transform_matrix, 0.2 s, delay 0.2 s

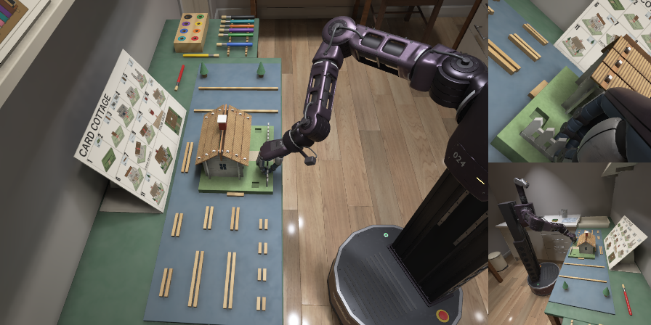R 466 -301 53, 14 -1 -99, 92 -38 14, 1, tips 12 33 104, 20 47 105, 5 46 106, -9 36 47, -18 35 43. Base. Camera 709 241 877, -18 -58 -80, -93 36 -5
matrix: 0.376 0.916 0.142 0.466 0.926 -0.378 -0.013 -0.301 0.042 0.137 -0.990 0.053; gripper: 0.001; thumb: 0.012 0.033 0.104; index: 0.020 0.047 0.105; middle: 0.005 0.046 0.106; ring: -0.009 0.036 0.047; little: -0.018 0.035 0.043
base: 0.000 0.000 0.000

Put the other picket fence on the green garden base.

matrix: 0.376 0.916 0.142 0.466 0.926 -0.378 -0.012 -0.301 0.043 0.136 -0.990 0.052; gripper: 0.018; thumb: 0.012 0.025 0.104; index: 0.019 0.054 0.105; middle: 0.005 0.055 0.105; ring: -0.009 0.035 0.051; little: -0.018 0.033 0.047
